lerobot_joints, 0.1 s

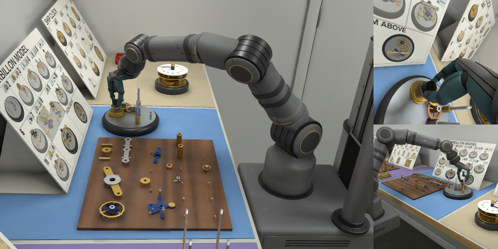R joints -25 35 -62 88 17 41 23, 537 -221 925, 0 1 -100, 56 -83 -1, 11, tips 13 22 104, 13 53 105, 6 38 53. Torso joints 435. Base. Camera 426 936 1477, -8 -88 -47, -100 6 6
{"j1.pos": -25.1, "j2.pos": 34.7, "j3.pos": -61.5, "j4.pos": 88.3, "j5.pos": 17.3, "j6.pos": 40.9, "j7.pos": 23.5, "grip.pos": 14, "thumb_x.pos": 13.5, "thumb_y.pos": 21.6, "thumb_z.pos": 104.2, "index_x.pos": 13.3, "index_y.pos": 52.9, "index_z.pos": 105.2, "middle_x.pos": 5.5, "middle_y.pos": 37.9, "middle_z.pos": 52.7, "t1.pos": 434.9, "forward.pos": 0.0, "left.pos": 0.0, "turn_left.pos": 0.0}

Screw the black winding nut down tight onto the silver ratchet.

{"j1.pos": -28.0, "j2.pos": 44.5, "j3.pos": -68.5, "j4.pos": 81.4, "j5.pos": 16.3, "j6.pos": 51.9, "j7.pos": 43.5, "grip.pos": 0, "thumb_x.pos": 14.3, "thumb_y.pos": 35.3, "thumb_z.pos": 100.4, "index_x.pos": 15.3, "index_y.pos": 38.9, "index_z.pos": 100.4, "middle_x.pos": 5.5, "middle_y.pos": 37.9, "middle_z.pos": 52.6, "t1.pos": 434.9, "forward.pos": 0.1, "left.pos": 0.0, "turn_left.pos": 0.0}
